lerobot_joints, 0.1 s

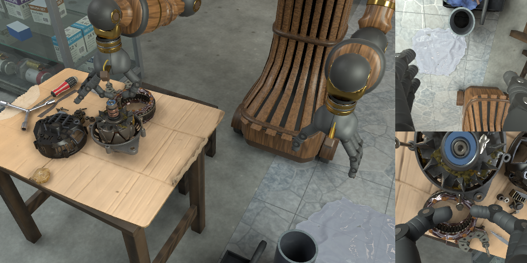R joints 37 9 74 10 -107 56, 655 -309 608, 7 3 -100, 53 -85 1, 22, tips 0 -20 129, 23 103 129, 0 19 131, -23 102 129. L joints 26 0 88 0 -114 90, 579 237 577, 0 0 -100, 0 -100 0, 121, tips 0 71 145, 23 -68 147, 0 -68 147, -23 -68 147. Torso joints 497. Camera 1271 288 1242, -64 -37 -68, -48 88 -2
{"right_j1.pos": 37.3, "right_j2.pos": 9.3, "right_j3.pos": 73.6, "right_j4.pos": 9.7, "right_j5.pos": -107.1, "right_j6.pos": 55.8, "right_grip.pos": 17, "right_thumb_x.pos": 0.0, "right_thumb_y.pos": -20.3, "right_thumb_z.pos": 129.0, "right_index_x.pos": 23.0, "right_index_y.pos": 102.9, "right_index_z.pos": 128.9, "right_middle_x.pos": 0.0, "right_middle_y.pos": 18.9, "right_middle_z.pos": 130.8, "right_ring_x.pos": -23.0, "right_ring_y.pos": 102.3, "right_ring_z.pos": 129.1, "left_j1.pos": 25.8, "left_j2.pos": 0.0, "left_j3.pos": 88.2, "left_j4.pos": 0.0, "left_j5.pos": -114.0, "left_j6.pos": 90.0, "left_grip.pos": 96, "left_thumb_x.pos": 0.0, "left_thumb_y.pos": 70.7, "left_thumb_z.pos": 145.4, "left_index_x.pos": 23.0, "left_index_y.pos": -68.3, "left_index_z.pos": 147.0, "left_middle_x.pos": 0.0, "left_middle_y.pos": -68.3, "left_middle_z.pos": 147.0, "left_ring_x.pos": -23.0, "left_ring_y.pos": -68.3, "left_ring_z.pos": 147.0, "t1.pos": 496.9}

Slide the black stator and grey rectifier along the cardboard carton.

{"right_j1.pos": 35.6, "right_j2.pos": 10.5, "right_j3.pos": 79.2, "right_j4.pos": 11.3, "right_j5.pos": -108.4, "right_j6.pos": 53.5, "right_grip.pos": 19, "right_thumb_x.pos": 0.0, "right_thumb_y.pos": -21.6, "right_thumb_z.pos": 129.0, "right_index_x.pos": 23.0, "right_index_y.pos": 102.8, "right_index_z.pos": 129.0, "right_middle_x.pos": 0.0, "right_middle_y.pos": 20.0, "right_middle_z.pos": 130.8, "right_ring_x.pos": -23.0, "right_ring_y.pos": 101.9, "right_ring_z.pos": 129.6, "left_j1.pos": 25.8, "left_j2.pos": 0.0, "left_j3.pos": 88.2, "left_j4.pos": -0.1, "left_j5.pos": -114.0, "left_j6.pos": 90.0, "left_grip.pos": 81, "left_thumb_x.pos": 0.0, "left_thumb_y.pos": 60.6, "left_thumb_z.pos": 145.4, "left_index_x.pos": 23.0, "left_index_y.pos": -57.3, "left_index_z.pos": 147.0, "left_middle_x.pos": 0.0, "left_middle_y.pos": -57.3, "left_middle_z.pos": 147.0, "left_ring_x.pos": -23.0, "left_ring_y.pos": -57.3, "left_ring_z.pos": 147.0, "t1.pos": 496.9}
